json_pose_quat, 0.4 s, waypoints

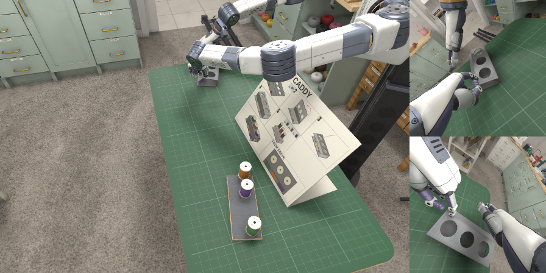R 676 89 857, -13 -5 -99, 94 30 -14, 29, tips 56 104 74, 27 144 97, 4 151 105, -18 145 97, -40 122 85. L 650 236 839, -8 4 -100, -48 87 7, 0, tips 33 -78 94, 28 -110 121, 5 -40 64, -10 -38 59, -22 -38 55. Base. Camera 291 1112 1593, 24 -60 -76, -93 -37 0
{"right": {"position": [0.676, 0.089, 0.857], "rotation": [0.040, -0.589, -0.805, 0.058], "gripper": 0.029, "thumb": [0.056, 0.104, 0.074], "index": [0.027, 0.144, 0.097], "middle": [0.004, 0.151, 0.105], "ring": [-0.018, 0.145, 0.097], "little": [-0.040, 0.122, 0.085]}, "left": {"position": [0.650, 0.236, 0.839], "rotation": [0.036, 0.249, -0.967, -0.028], "gripper": 0.000, "thumb": [0.033, -0.078, 0.094], "index": [0.028, -0.110, 0.121], "middle": [0.005, -0.040, 0.064], "ring": [-0.010, -0.038, 0.059], "little": [-0.022, -0.038, 0.055]}, "base": [0.000, 0.000, 0.000]}

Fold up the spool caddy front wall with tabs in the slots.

{"right": {"position": [0.676, 0.090, 0.857], "rotation": [0.040, -0.590, -0.805, 0.058], "gripper": 0.052, "thumb": [0.075, 0.056, 0.104], "index": [0.023, 0.123, 0.115], "middle": [0.004, 0.135, 0.117], "ring": [-0.016, 0.134, 0.107], "little": [-0.037, 0.119, 0.090]}, "left": {"position": [0.651, 0.236, 0.839], "rotation": [0.037, 0.248, -0.968, -0.029], "thumb": [0.033, -0.078, 0.095], "index": [0.029, -0.109, 0.121]}}
